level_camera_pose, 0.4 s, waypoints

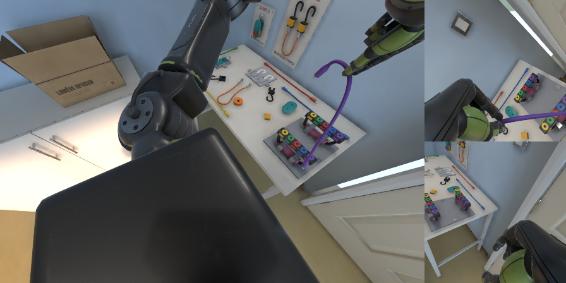R 568 252 -116, -30 94 15, 46 1 89, 23, tips 15 21 124, 15 74 126, 6 43 74, -10 40 66, -22 39 59. L 295 177 273, -7 97 23, -95 1 -31, 0, tips 13 -35 126, 17 -51 126, 6 -44 68, -10 -42 60, -21 -41 55. Base. Head 62 60. Camera 1373, 0 87 50, 100 0 0
R642563221470594515546501589023t500500500i500500500m500500500r500500500l500500500 L574544318493597523405501469000t500500500i500500500m500500500r500500500l500500500 B500500500 E500500

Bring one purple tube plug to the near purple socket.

Rm500500499r500500499l500500499 L574544318493597524405501469000t502489497i501509497m499500500r500500499 B479533527 E499500
